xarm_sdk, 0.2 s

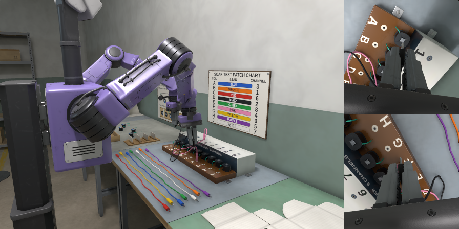R 518 -29 135, 10 -10 -99, -94 31 -12, 10. L 577 245 160, 9 11 -99, 92 37 12, 10. Base. Camera -32 -890 462, 45 87 -20, 89 -46 -1
right.set_servo_cartesian([518.2, -29.0, 134.5, -172.9, -3.8, -108.4])
right.set_gripper_position(89)
left.set_servo_cartesian([576.8, 245.2, 160.3, 173.1, -4.0, 112.6])
left.set_gripper_position(92)
base.move(0.0, 0.0, 0.0)

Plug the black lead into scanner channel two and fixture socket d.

right.set_servo_cartesian([530.0, 17.2, 134.2, -173.9, 9.3, -112.2])
right.set_gripper_position(1)
left.set_servo_cartesian([608.9, 231.0, 182.9, 173.8, 9.4, 116.4])
left.set_gripper_position(0)
